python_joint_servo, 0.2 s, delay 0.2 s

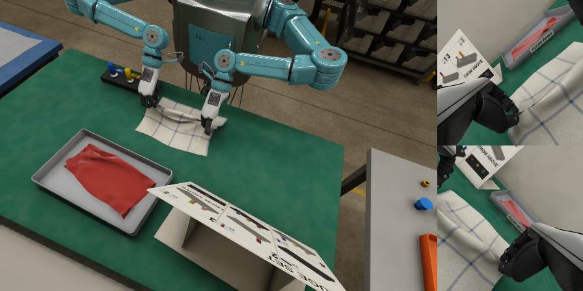R joints 107 31 -102 123 52 -83 96, 488 -80 63, 0 0 -100, 100 2 0, 1, tips 16 30 124, 21 45 124, 4 48 124. L joints 107 40 -103 128 50 -83 96, 484 134 56, 1 1 -100, -100 -6 -1, 7, tips 15 -38 123, 21 -52 125, 4 -69 124. Torso joints 234. Base. Camera 949 288 686, -53 -12 -84, -36 93 9
right.servo_j([1.873, 0.537, -1.773, 2.144, 0.915, -1.442, 1.680])
right.gripper.move(0.001)
right.move_thumb(0.016, 0.030, 0.124)
right.move_index(0.021, 0.045, 0.124)
right.move_middle(0.004, 0.048, 0.124)
left.servo_j([1.865, 0.698, -1.796, 2.231, 0.877, -1.453, 1.684])
left.gripper.move(0.007)
left.move_thumb(0.015, -0.038, 0.123)
left.move_index(0.021, -0.052, 0.125)
left.move_middle(0.004, -0.069, 0.124)
torso.move(0.234)
base.move(0.000, 0.000, 0.000)

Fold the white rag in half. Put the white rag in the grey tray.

right.gripper.move(0.000)
right.move_thumb(0.016, 0.040, 0.121)
right.move_index(0.020, 0.040, 0.122)
right.move_middle(0.005, 0.046, 0.123)
left.servo_j([1.875, 0.701, -1.786, 2.234, 0.895, -1.459, 1.676])
left.gripper.move(0.000)
left.move_thumb(0.016, -0.044, 0.121)
left.move_index(0.020, -0.046, 0.123)
